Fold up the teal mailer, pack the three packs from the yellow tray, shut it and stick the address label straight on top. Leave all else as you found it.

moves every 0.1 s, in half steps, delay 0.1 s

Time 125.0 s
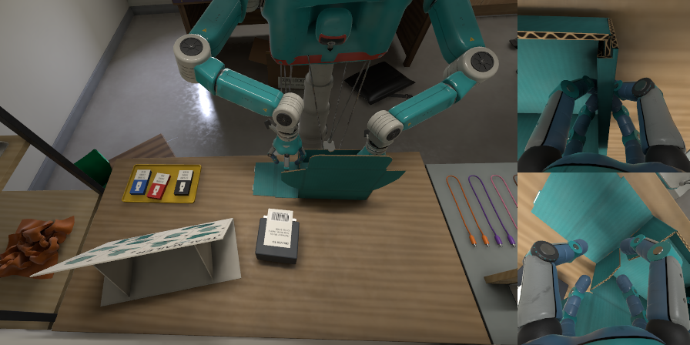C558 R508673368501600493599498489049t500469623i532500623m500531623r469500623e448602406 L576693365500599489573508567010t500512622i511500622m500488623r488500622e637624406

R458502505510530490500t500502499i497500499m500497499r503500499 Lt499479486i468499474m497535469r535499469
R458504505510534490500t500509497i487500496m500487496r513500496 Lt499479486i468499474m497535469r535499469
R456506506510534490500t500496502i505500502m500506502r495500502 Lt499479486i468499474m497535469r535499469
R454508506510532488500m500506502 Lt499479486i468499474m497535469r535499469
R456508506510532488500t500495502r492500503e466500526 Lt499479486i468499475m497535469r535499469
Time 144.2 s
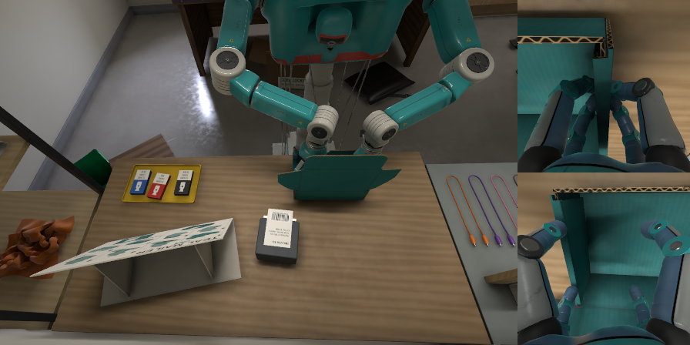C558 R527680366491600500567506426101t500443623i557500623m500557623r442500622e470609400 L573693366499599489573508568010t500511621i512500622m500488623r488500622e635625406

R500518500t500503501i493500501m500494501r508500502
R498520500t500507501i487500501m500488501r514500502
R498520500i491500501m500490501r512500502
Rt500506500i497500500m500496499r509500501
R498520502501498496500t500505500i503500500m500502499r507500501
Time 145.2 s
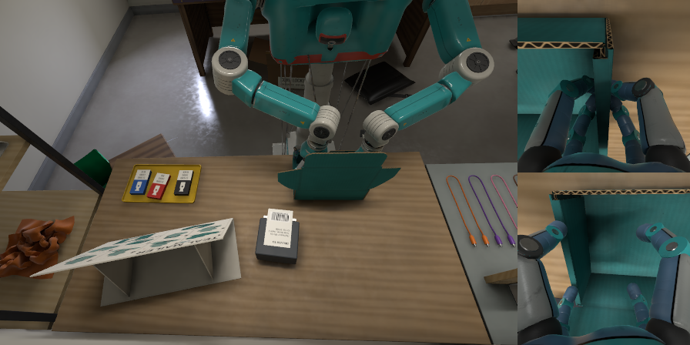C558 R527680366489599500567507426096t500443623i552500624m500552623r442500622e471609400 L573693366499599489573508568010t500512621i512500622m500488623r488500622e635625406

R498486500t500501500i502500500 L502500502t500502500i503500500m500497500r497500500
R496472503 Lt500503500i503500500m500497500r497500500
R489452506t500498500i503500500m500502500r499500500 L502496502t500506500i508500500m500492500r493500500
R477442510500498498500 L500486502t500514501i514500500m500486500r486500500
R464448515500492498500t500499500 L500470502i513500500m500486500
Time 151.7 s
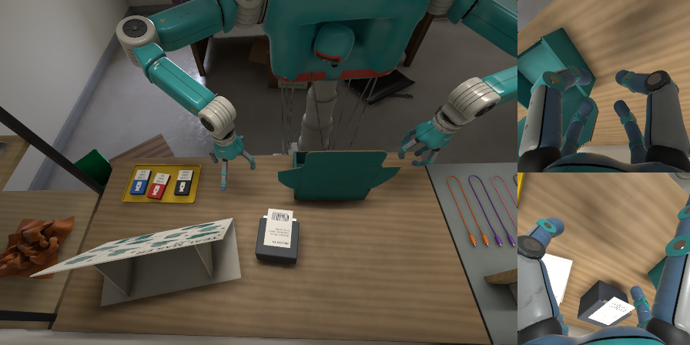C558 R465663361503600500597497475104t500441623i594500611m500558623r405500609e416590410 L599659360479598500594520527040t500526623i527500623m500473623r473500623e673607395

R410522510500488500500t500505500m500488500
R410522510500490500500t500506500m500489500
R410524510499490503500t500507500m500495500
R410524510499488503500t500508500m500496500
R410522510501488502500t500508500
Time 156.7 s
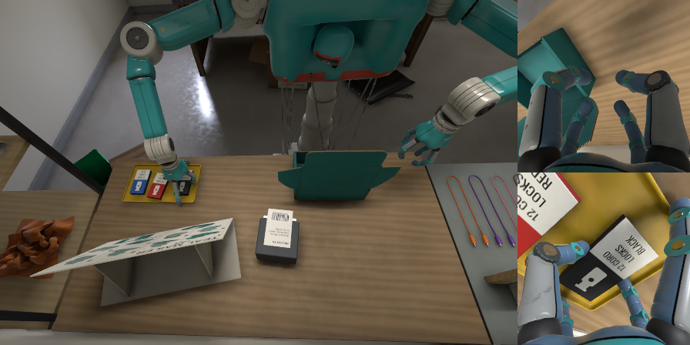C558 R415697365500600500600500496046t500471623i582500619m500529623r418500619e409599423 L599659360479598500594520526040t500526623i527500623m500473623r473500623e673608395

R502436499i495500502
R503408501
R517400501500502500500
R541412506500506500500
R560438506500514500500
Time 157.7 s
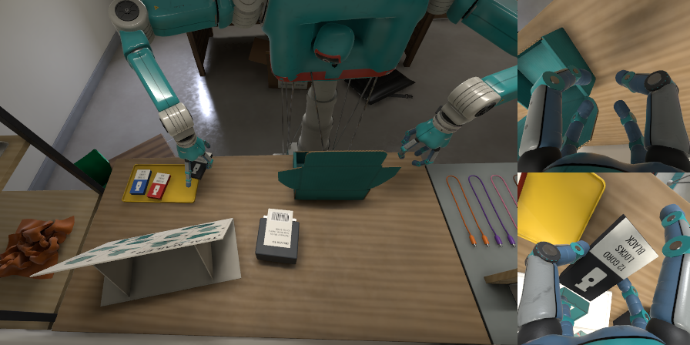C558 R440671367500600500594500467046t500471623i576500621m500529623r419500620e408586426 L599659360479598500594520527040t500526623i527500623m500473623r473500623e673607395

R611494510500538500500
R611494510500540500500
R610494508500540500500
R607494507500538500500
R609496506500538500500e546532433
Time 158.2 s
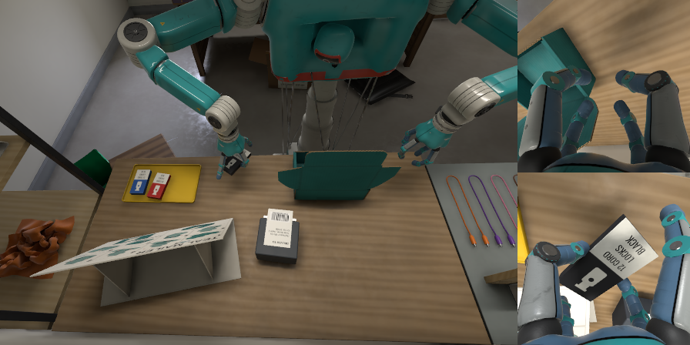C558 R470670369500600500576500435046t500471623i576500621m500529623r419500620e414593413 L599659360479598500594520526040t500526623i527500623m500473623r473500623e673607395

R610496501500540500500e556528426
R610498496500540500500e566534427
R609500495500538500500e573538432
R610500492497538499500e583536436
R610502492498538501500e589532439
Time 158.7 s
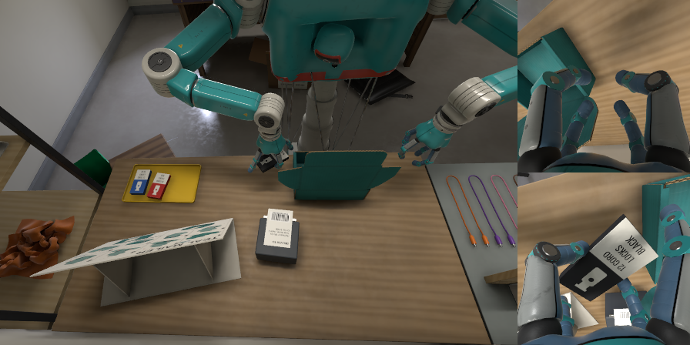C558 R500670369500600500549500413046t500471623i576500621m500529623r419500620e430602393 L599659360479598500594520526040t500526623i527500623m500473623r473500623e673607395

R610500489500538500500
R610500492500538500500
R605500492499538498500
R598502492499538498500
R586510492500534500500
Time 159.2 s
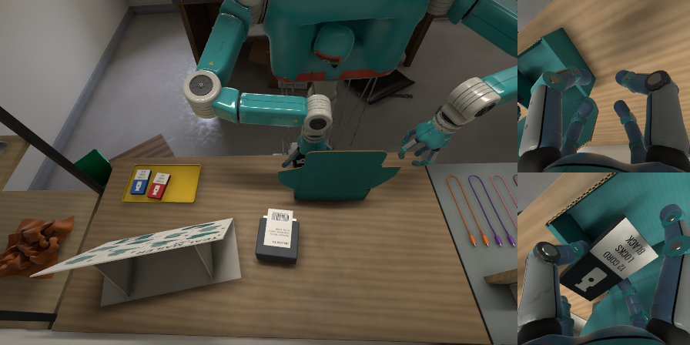C558 R529671366500600500515500401046t500471623i576500621m500529623r419500620e456610380 L599659360479598500594520526040t500526623i527500623m500473623r473500623e673607395

R576526494500528500500
R555554495497518499500
R531582497
R512588500e523544514
R503572501e514532512
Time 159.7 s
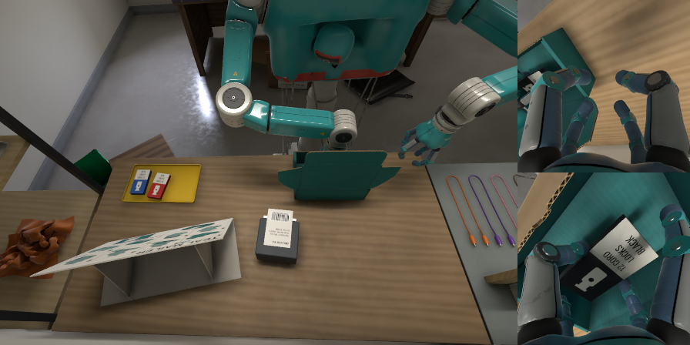C558 R545686365500600500497500400046t500471623i576500621m500529623r419500620e474619378 L599659360479598500594520526040t500526623i527500623m500473623r473500623e673607395

R500550500
R500532500
R500516500
R498504501
hold
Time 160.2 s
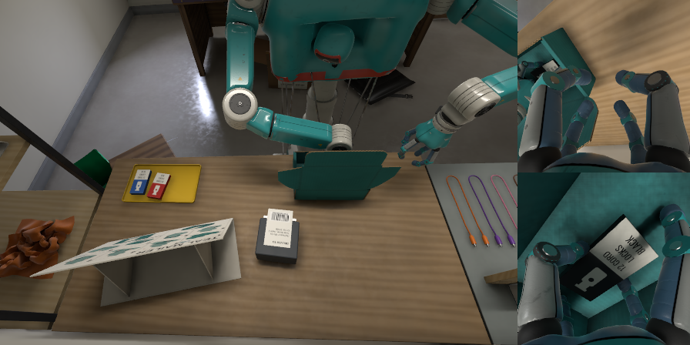C558 R545697364500600500497500400046t500471623i576500621m500529623r419500620e476625381 L599659360479598500594520526040t500526623i527500623m500473623r473500623e673607395

hold
hold
Rt500509497m500487496r498500499
R501498502t500501500m500499500r499500500
Rt500498500m500501500
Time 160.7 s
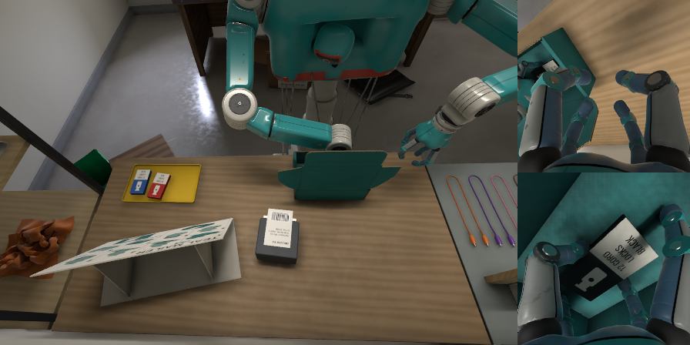C558 R545697364500600500497500400047t500470623i576500621m500530623r419500620e476625381 L599659360479598501594520526040t500526623i527500623m500473623r473500623e673607395

Rt500497500m500502500
Rt500497500m500503500
Rt500494500i506500497m500507500r496500497
Ri511500494r491500494
Ri515500491
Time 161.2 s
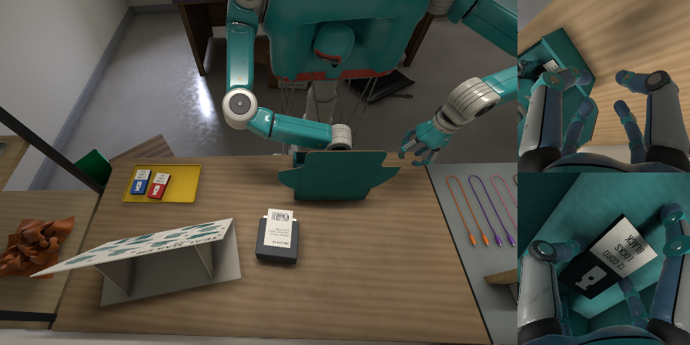C558 R545697364500600500497500400058t500464623i578500620m500535623r417500619e476625381 L599659360479598500594520526040t500526623i527500623m500473623r473500623e673607395

Rt500498500i513500492r491500493
Ri510500493
Ri506500495r494500495
Rr493500494
R500488500i503500497
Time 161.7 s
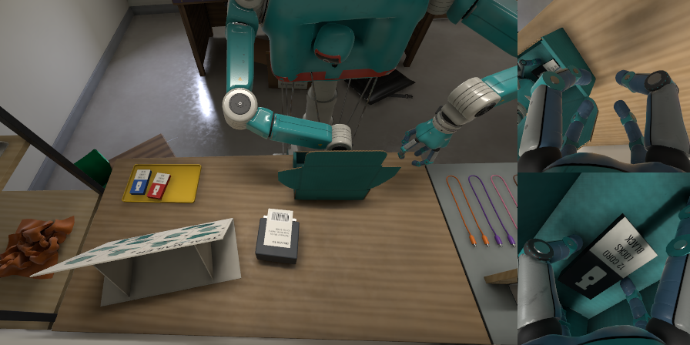C558 R545697364500600500497500400064t500462623i594500611m500539623r408500613e476625381 L599659360479598500594520526040t500526623i527500623m500473623r473500623e673607395

R499474503i502500498r497500497
R499456503i502500498
R499440503i502500498
R495424503i502500498
R487410506i502500498
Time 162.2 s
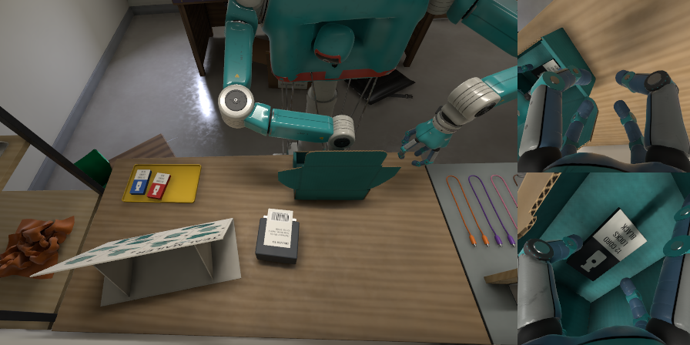C558 R545686364500600499497499400064t500462623i592500612m500539623r404500609e475621379 L599659360479598501594520526040t500526623i527500623m500473623r473500623e673607395

R472416508501496502500
R450440510501486502500i502500498e449460496
R431466509502476499500e429468506
R415484510502470499500
R404492511500466500500i504500497
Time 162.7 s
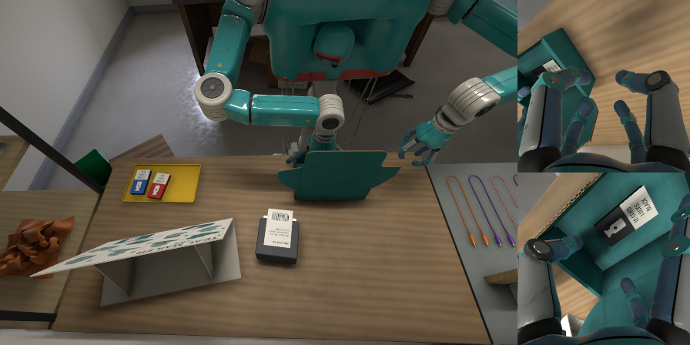C558 R532671366500600500510500401064t500462623i590500614m500539623r404500608e463611378 L599659360479598501594520526040t500526623i527500623m500473623r473500623e673607395

R398496513500466500500
R397496511501466502500
R397496511501466502500i503500497
R395494512500468500500i503500497
R395494512500468500500i503500497
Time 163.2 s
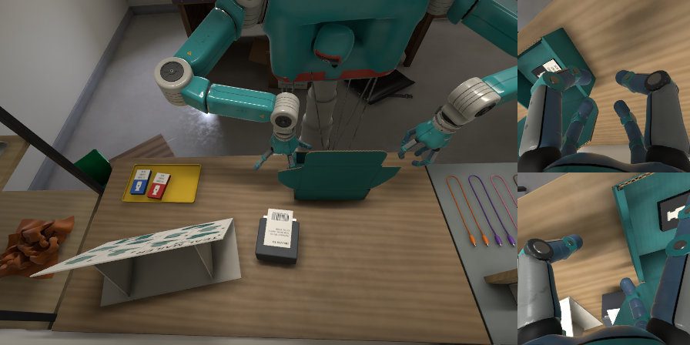C558 R504670368500600500541500409064t500462623i593500611m500539623r404500608e438605388 L599659360479598501594520526040t500526623i527500623m500473623r473500623e673607395

R396496509500468500500
R396498507502470499500i503500497
R396500502500472500500i503500497e444464566
R396502498500472500500e452462564
R396506495501472502500
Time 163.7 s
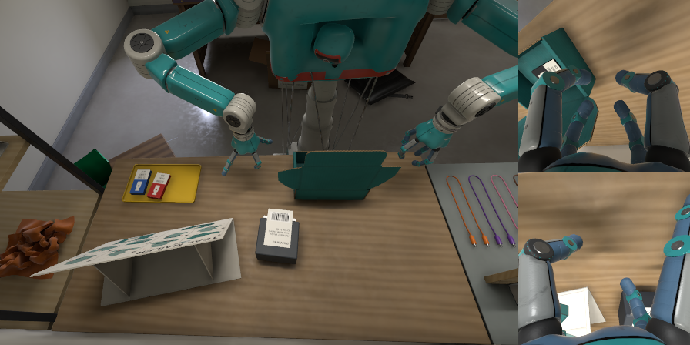C558 R475670370501600500565499424064t500462623i592500612m500539623r404500608e418597406 L599659360479598500594520526040t500526623i527500623m500473623r473500623e673607395

R396508495501474502500
R395506493500474500500
R395506493500474500500
R397506492500474500500
R397506492500474500500
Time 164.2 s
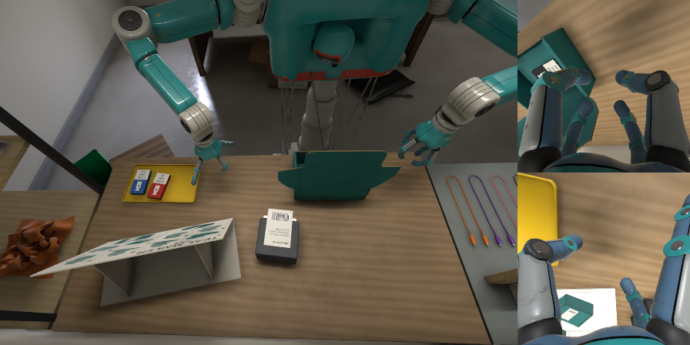C558 R447672367500600500582500442064t500462623i592500612m500539623r404500608e410590421 L599659360479598500594520526040t500526623i527500623m500473623r473500623e673607395

R396506491500474500500
R397508492500476500500
R397506492498476501500
R397506492498474501500
R397506492500474500500
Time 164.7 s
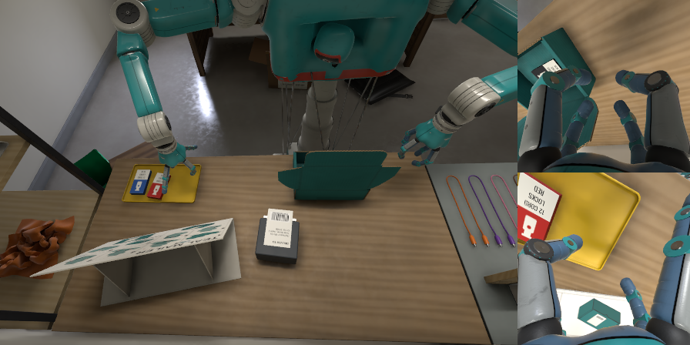C558 R418675365500600500593500462064t500462623i592500612m500539623r404500608e407588428 L599659360479598500594520526040t500526623i527500623m500473623r473500623e673607395

R397508492500474500500e502512492
R404506493500476500500e504512491
R419504493498480501500e503516489
R445502498498486501500
R477500500
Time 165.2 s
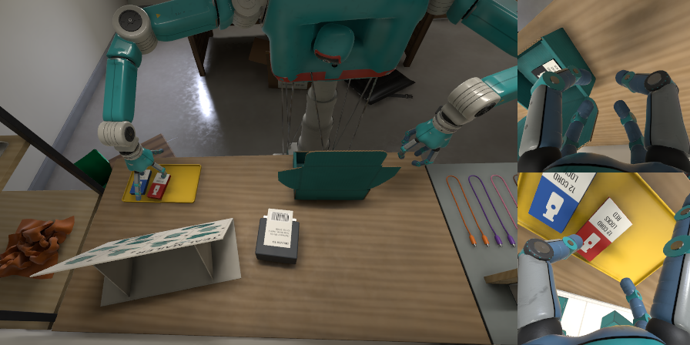C558 R393677362500600500598500482064t500462623i592500612m500539623r404500608e407591426 L599659360479598500594520526040t500526623i527500623m500473623r473500623e673607395

hold
hold
R502544503t500501500m500499500
R501586506500502500500t500504499i503500497m500493499r501500501
R503584505t500501500i504500496m500499500r499500500
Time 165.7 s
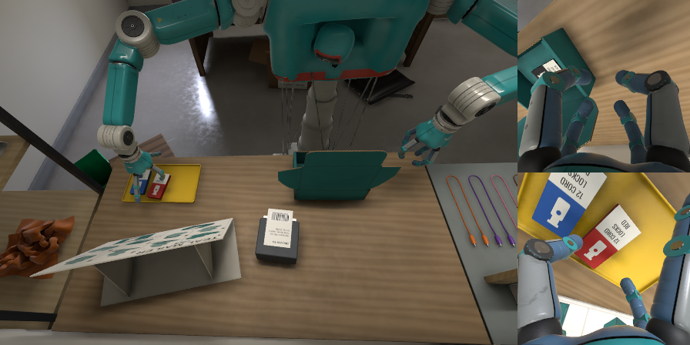C558 R392684363500600500599500484063t500462623i592500612m500538623r404500608e408594425 L599659361479598500594520526040t500526623i527500623m500473623r473500623e673607395

R501554502
R501534502
R499522503
R498512501
R500502500
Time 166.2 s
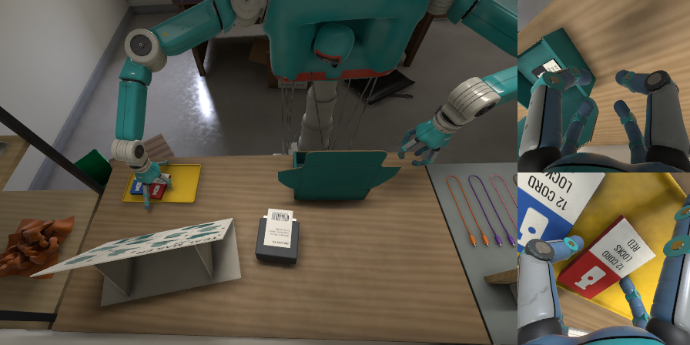C558 R392697363500600500599500483061t500463623i592500612m500537623r405500609e410604422 L599659360479598500594520526040t500526623i527500623m500473623r473500623e673607395

hold
hold
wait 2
Rt500508500m500492500r499500499
Rt500512500m500488500
Rt500512500m500488500
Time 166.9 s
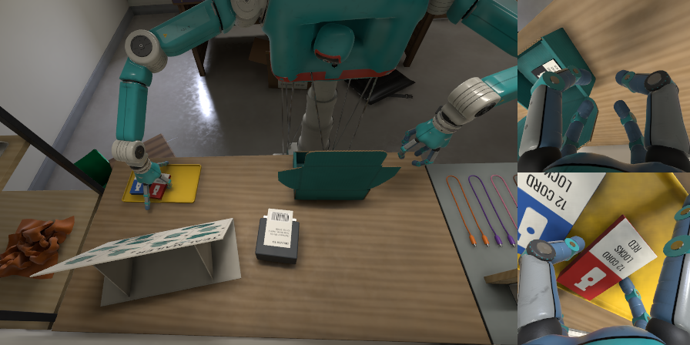C558 R392697363500600500599500483055t500466623i592500612m500534623r405500610e410604422 L599659360479598500594520526040t500526623i527500623m500473623r473500623e673607395

Rt500504500m500496500
Rt500506497i503500498m500489496r500500499
Rt500512494i500500499m500480491r502500502
Rt500517492i497500502m500474488r505500504
Ri495500504m500477490r505500504
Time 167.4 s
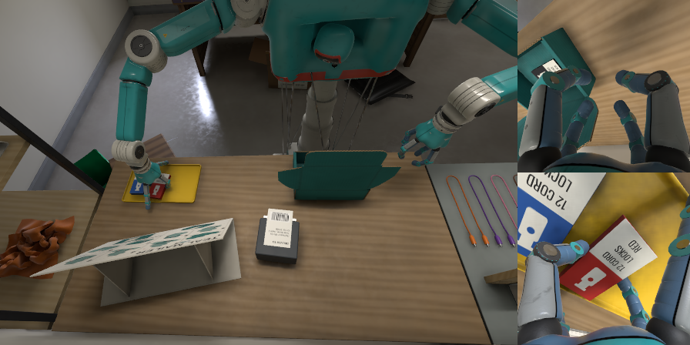C558 R392697363500600500599500483047t500470623i592500612m500530623r408500612e410604422 L599659360479598500594520526040t500526623i527500623m500473623r473500623e673607395

Rt500519493i495500504m500476490r505500504
Ri494500504r505500503
Ri494500504
Rt500518493i494500504r503500502
Ri494500503r505500503
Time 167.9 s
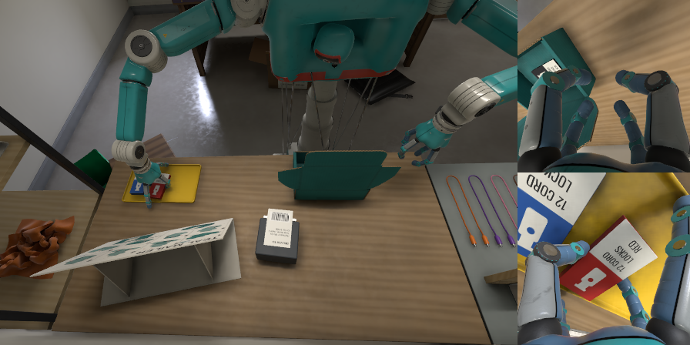C558 R392697363500600500599500483046t500471623i585500617m500530623r415500617e410604422 L599659360479598500594520526040t500526623i527500623m500473623r473500623e673607395

hold
hold
R501476502i496500502r503500501
R501450502
R500422500i496500502r502500501e489448516
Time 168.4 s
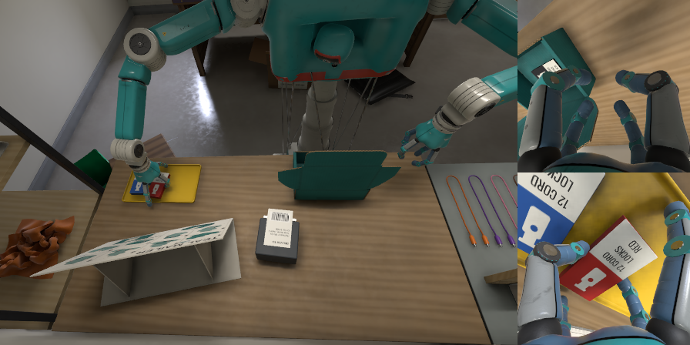C558 R392694363500600500599500483046t500471623i578500620m500530623r420500620e410603422 L598659360479598501594520526040t500526623i527500623m500473623r473500623e673607395

R505404501r504500502e488438519
R528406504
R555422506500504500500
R570452507502516499500
R574478507502528499500
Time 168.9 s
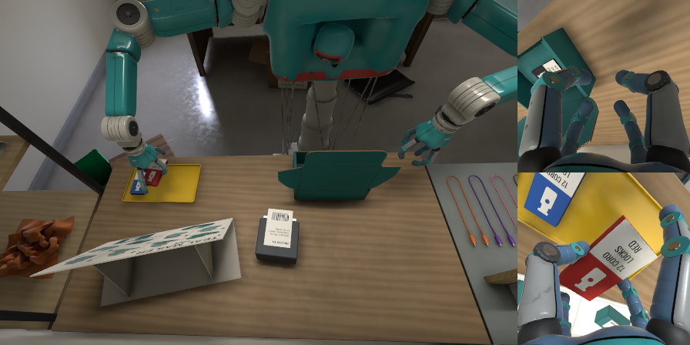C558 R400672364500600500598500480046t500471623i575500622m500530623r424500622e407588429 L599659360479598500594520526040t500526623i527500623m500473623r473500623e673607395

R587492508500532500500
R600496510500530500500
R606494508500528500500
R606496508500528500500
R605496511500528500500
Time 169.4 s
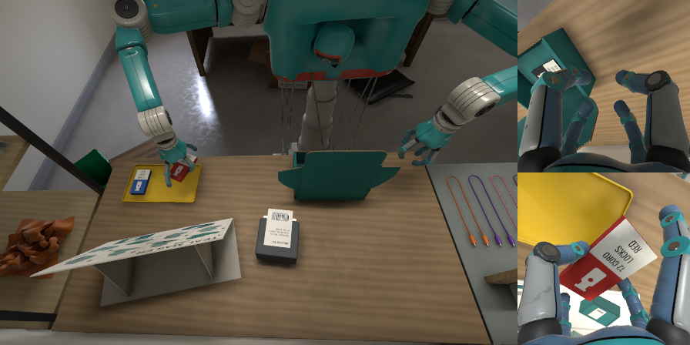C558 R426671366500600500589500455046t500471623i575500622m500530623r424500622e407586429 L599659360479598500594520526040t500526623i527500623m500473623r473500623e673607395

R604496509500528500500e511506468
R606494508500528500500
R606496508500530500500
R604496509501530497500
R604496509501528497500
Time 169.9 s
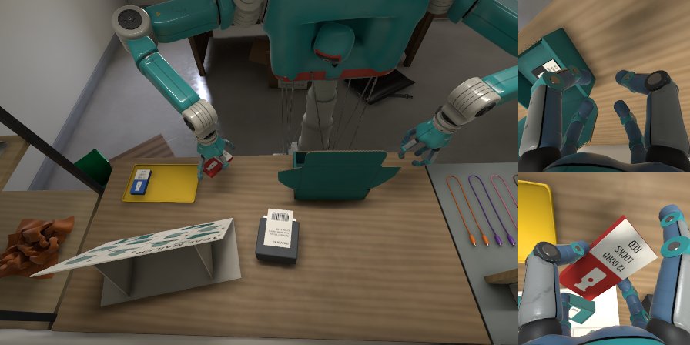C558 R455670368500600500574500433046t500471623i575500622m500530623r424500622e410589420 L599659360479598500594520527040t500526623i527500623m500473623r473500623e673607395

R605496511500528500500
R606494508500530500500
R605496504500530500500e549528430
R603498501500530500500
R604498498500528500500
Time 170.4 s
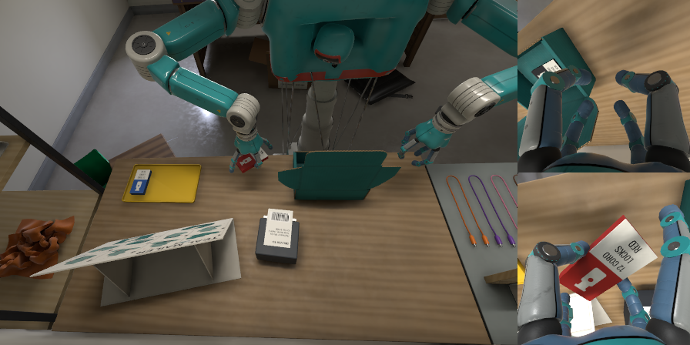C558 R483670370500600500553500415046t500471623i575500622m500530623r424500622e419597404 L598659361479598501594520526040t500526623i527500623m500473623r473500623e673607395

R606498494500528500500
R605500492500528500500
R605500492498530501500
R604500491497530499500
R604500491499528498500
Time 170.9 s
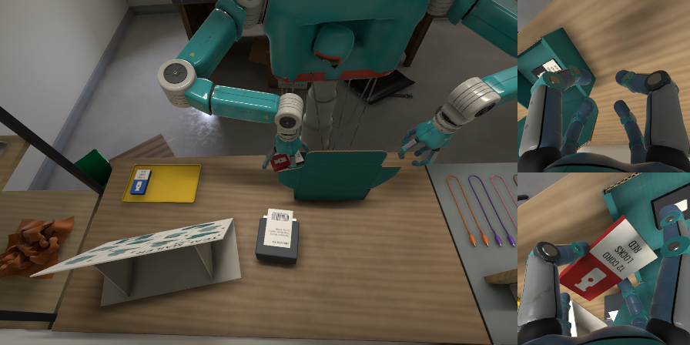C558 R512671368500600500529500404046t500471623i575500622m500530623r424500622e440606387 L599659360479598500594520527040t500526623i527500623m500473623r473500623e673607395

R604500493500528500500
R601502493500530500500
R589508493500530500500
R573522493499526498500
R553552496497514499500e556528499
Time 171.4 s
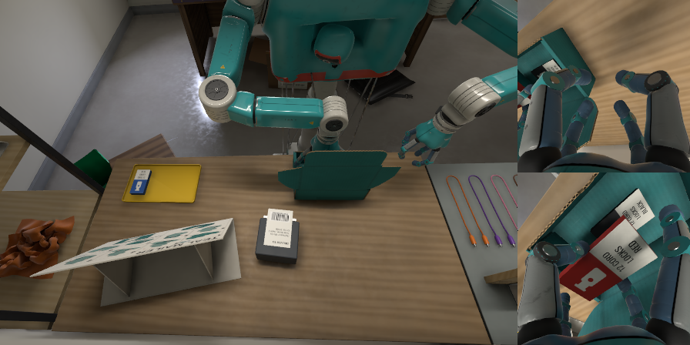C558 R536672366500600501504501400046t500471623i575500622m500530623r424500622e465612378 L599659360479598500594520527040t500526623i527500623m500473623r473500623e673607395

R534578498
R515576498
R504560500
R500538500
R500524500
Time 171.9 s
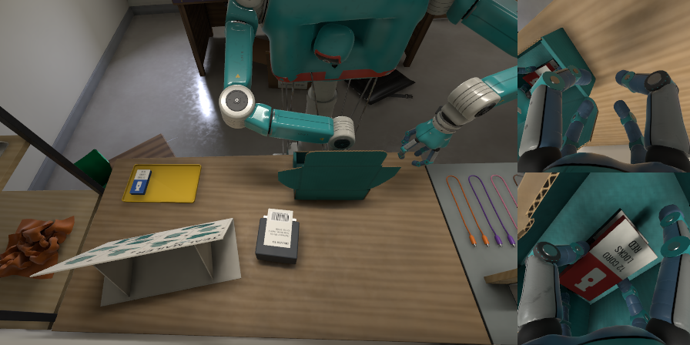C558 R545691364500600500498500400046t500471623i575500622m500530623r424500622e475621379 L599659360479598501594520527040t500526623i527500623m500473623r473500623e673607395

hold
hold
R499498503
hold
hold
hold
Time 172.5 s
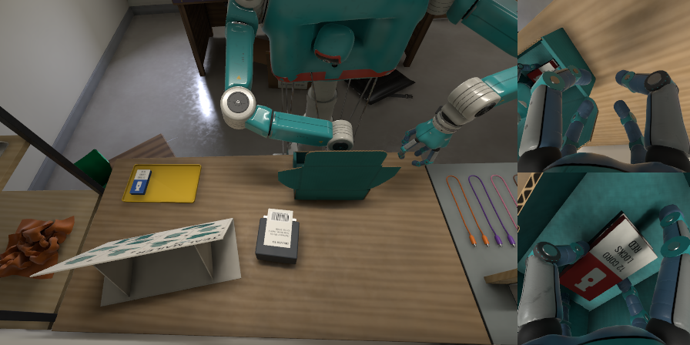C558 R545693364500600500498500400046t500471623i575500622m500530623r424500622e476623380 L599659360479598500594520526040t500526623i527500623m500473623r473500623e673607395

Rt500509497m500487496
R500496500500502500500t500499500m500499500
Rt500498500m500501500
Rt500498500m500502500
Rt500497500m500503500
Rt500495500i506500497m500506500r494500497
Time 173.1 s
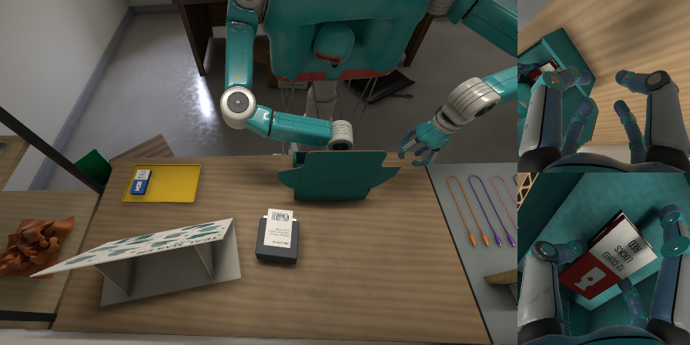C558 R545693364500600500497500400051t500468623i575500622m500532623r424500622e476623380 L599659360479598500594520526040t500526623i527500623m500473623r473500623e673607395

Ri513500493r488500493
Ri514500492
Ri513500492r489500493
Rt500499500i510500493r490500493
Rr491500494
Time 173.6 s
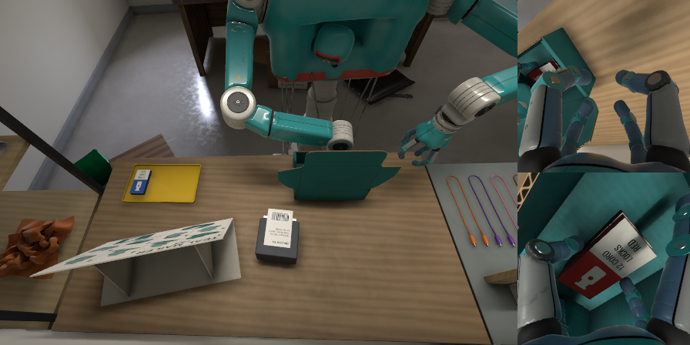C558 R545693364500600500497500400061t500463623i589500615m500537623r413500616e476623380 L599659360479598500594520526040t500526623i527500623m500473623r473500623e673607395

Ri504500496r494500495
R499490503
R499474503i503500497r498500498
R499456503r497500497
R499440503i503500497r498500498
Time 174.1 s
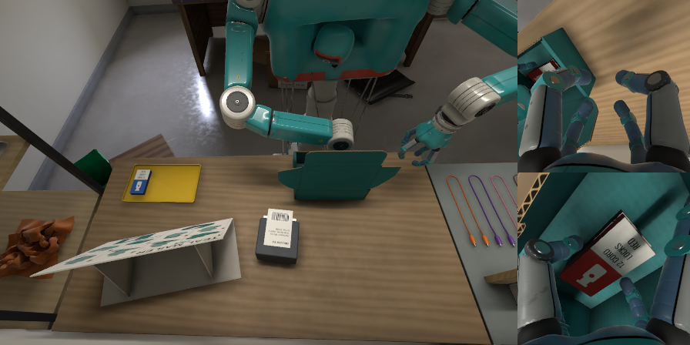C558 R545691364500600500497500400062t500462623i593500611m500538623r406500611e475622380 L599659360479598501594520526040t500526623i527500623m500473623r473500623e673607395

R489426505i503500497r498500498
R469416507e463452490
R451430508501492502500r498500498e447454494
R440458509500478500500
R426482510502468499500
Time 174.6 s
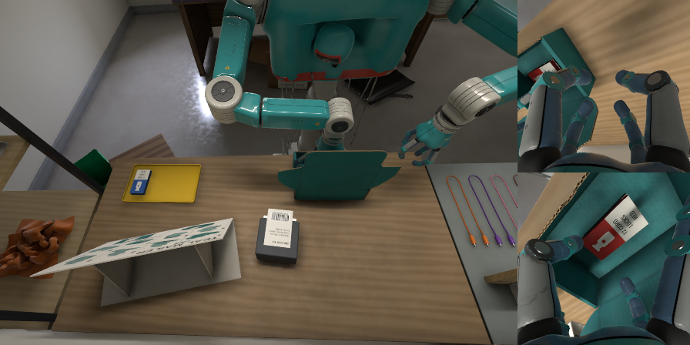C558 R539673365500600499499499400062t500462623i593500611m500538623r407500611e467612377 L599659360479598500594520526040t500526623i527500623m500473623r473500623e673607395

R408492511503466501500r498500498
R397494511501468502500
R392496511500468500500r498500498
R395496512500468500500r496500496
R393494513500468500500
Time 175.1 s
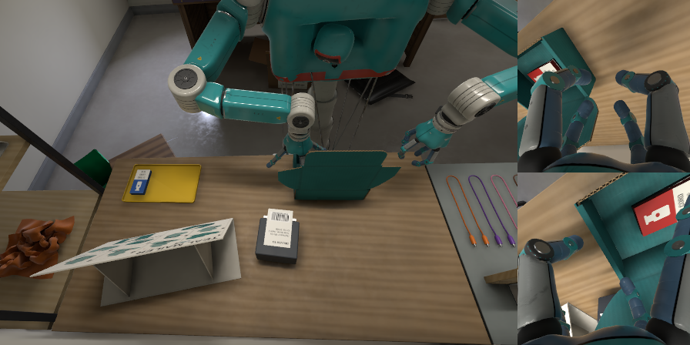C558 R514670368500600500529500404062t500462623i593500611m500538623r408500613e444607385 L599659360479598501594520526040t500526623i527500623m500473623r473500623e673607395

R395494512500470500500e419462559
R394496510501470502500
R393498509501470502500
R395500508502472499500
R395500505500472500500
